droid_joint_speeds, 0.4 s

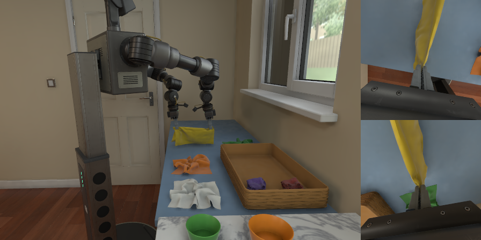R joints 78 6 -106 63 -66 -12 5, 611 -97 927, 17 -3 -98, 60 80 8, 3. L joints 77 6 -108 102 -71 -25 147, 435 35 930, 15 -5 -99, -60 -80 -5, 3. Torso joints 895. Base. Camera -353 -1129 1299, 56 80 -22, 82 -58 -2

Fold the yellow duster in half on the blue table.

[-0.22, 0.61, -0.02, 0.71, 0.49, -0.40, -0.10, 1.00, -0.20, -0.53, -0.26, -0.24, -0.04, -0.33, 0.41, 0.95, -0.001, 0.000, 0.000, 0.000]
